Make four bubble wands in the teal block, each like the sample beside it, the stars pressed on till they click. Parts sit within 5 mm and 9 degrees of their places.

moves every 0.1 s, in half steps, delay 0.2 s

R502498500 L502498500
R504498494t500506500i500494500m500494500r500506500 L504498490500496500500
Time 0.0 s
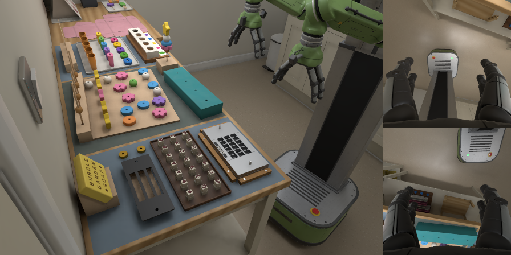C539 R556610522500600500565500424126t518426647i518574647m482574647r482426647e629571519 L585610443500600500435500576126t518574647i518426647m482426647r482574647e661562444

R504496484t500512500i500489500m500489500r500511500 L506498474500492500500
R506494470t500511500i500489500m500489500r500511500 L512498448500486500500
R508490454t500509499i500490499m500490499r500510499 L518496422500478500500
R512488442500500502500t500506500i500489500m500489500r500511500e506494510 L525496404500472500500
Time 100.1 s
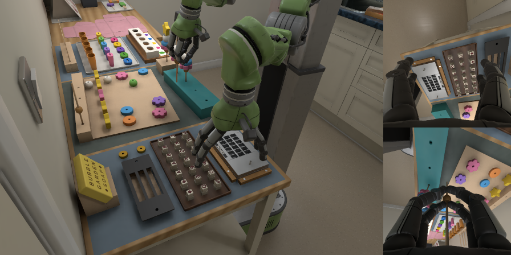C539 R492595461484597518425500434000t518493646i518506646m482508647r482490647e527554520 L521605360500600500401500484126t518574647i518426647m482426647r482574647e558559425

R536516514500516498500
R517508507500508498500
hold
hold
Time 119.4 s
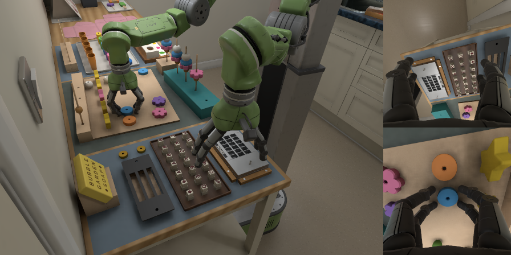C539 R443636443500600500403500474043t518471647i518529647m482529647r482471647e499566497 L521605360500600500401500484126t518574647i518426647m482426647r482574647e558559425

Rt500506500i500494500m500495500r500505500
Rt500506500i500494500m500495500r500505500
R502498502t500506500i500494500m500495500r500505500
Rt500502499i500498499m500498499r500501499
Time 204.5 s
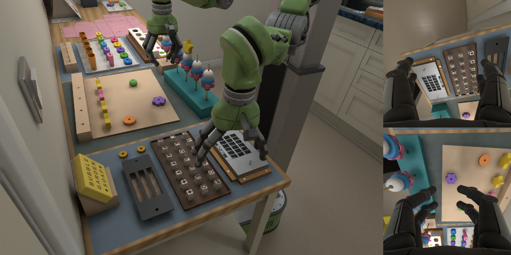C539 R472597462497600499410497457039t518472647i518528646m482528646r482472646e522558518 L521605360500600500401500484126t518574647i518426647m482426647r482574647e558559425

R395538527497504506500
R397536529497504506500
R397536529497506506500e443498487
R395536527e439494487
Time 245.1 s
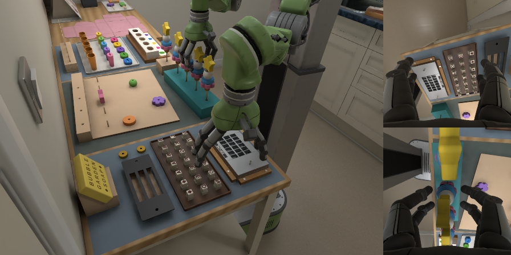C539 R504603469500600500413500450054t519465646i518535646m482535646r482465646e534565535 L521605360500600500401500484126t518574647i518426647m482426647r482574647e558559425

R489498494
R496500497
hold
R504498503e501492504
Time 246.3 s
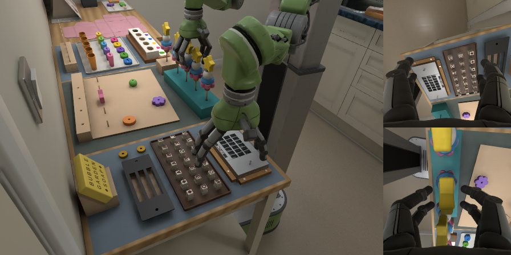C539 R499603476501600499413500450054t519465646i518535646m482535646r482465646e537563539 L521605360500600500401500484126t518574647i518426647m482426647r482574647e558559425

R491500521
hold
hold
hold
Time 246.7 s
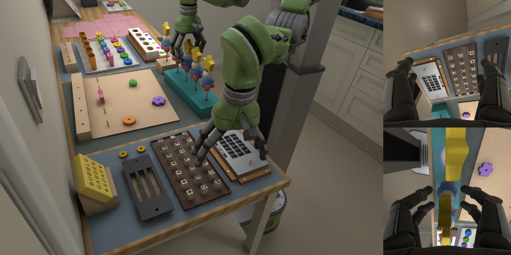C539 R495603486500600500414500449054t519465646i518535646m482535646r482465646e542562543 L521605360500600500401500484126t518574647i518426647m482426647r482574647e558559425

hold
hold
R487500494
R473498488
R474498486
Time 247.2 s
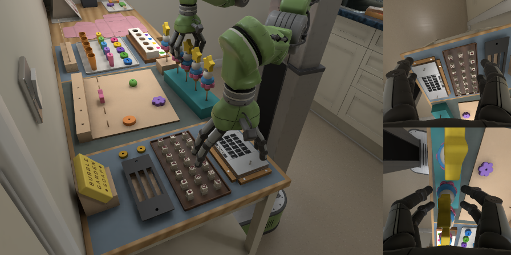C539 R495603486500600500414500449054t519465646i518535646m482535646r482465646e542562543 L521605360500600500401500484126t518574647i518426647m482426647r482574647e558559425

R481500489
R489500494
hold
R500498500
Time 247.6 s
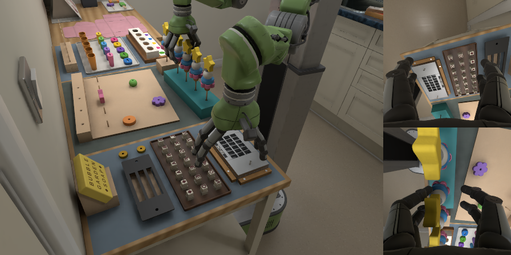C539 R490603483500600500414500449054t519465646i518535646m482535646r482465646e539562538 L521605360500600500401500484126t518574647i518426647m482426647r482574647e558559425

R504500503
R515500510
R523500520
R511498534
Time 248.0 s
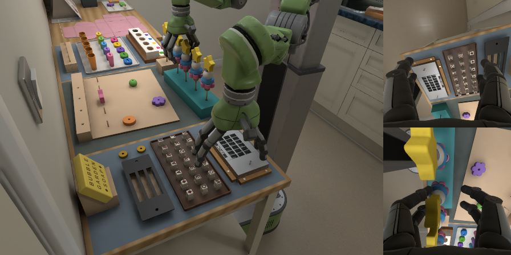C539 R489603482500600500414500449054t519465646i518535646m482535646r482465646e539562538 L521605360500600500401500484126t518574647i518426647m482426647r482574647e558559425

R493498549
R480500568500504498500e538482506
R477500575500506498500e541488498
R479498562500510500500e529500492
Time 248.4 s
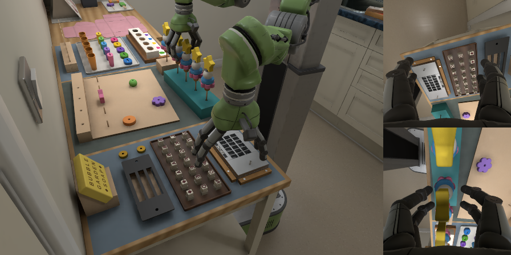C539 R491603489500600500414500449054t519465646i518535646m482535646r482465646e544562542 L521605360500600500401500484126t518574647i518426647m482426647r482574647e558559425

R484498540502512502500
R491498521
R497500508502502500500
hold
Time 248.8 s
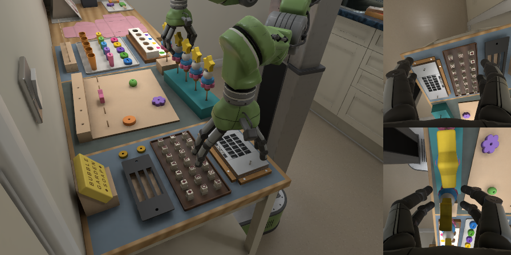C539 R487603502500600499411500454054t519465646i518535646m482535646r482465646e550560540 L521605360500600500401500484126t518574647i518426647m482426647r482574647e558559425

hold
hold
hold
R485500494
R472500488
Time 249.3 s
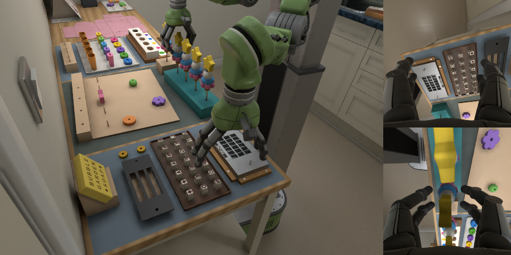C539 R486603502500600500411500455054t519465646i518535646m482535646r482465646e550560540 L521605360500600500401500484126t518574647i518426647m482426647r482574647e558559425

R470500487
R477498491
R489500494
R496500497
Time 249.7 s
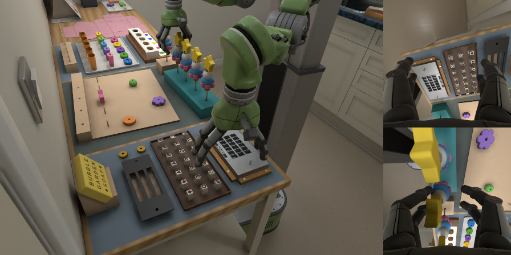C539 R481603500500600500411500455054t519465646i518535646m482535646r482465646e545561537 L521605360500600500401500484126t518574647i518426647m482426647r482574647e558559425

hold
R502498502
R509498507
R517500511
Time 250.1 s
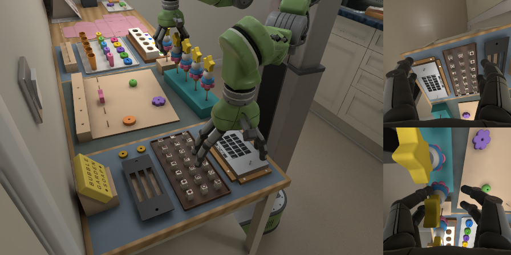C539 R480603499500600500411500455054t519465646i518535646m482535646r482465646e544561536 L521605360500600500401500484126t518574647i518426647m482426647r482574647e558559425

R521500511
R521498511
R515500508
hold
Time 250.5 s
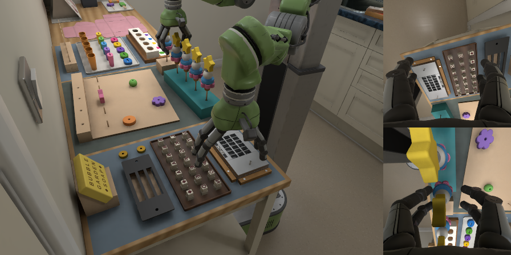C539 R482603501500600500411500455054t519465646i518535646m482535646r482465646e547561538 L521605360500600500401500484126t518574647i518426647m482426647r482574647e558559425

hold
hold
hold
hold
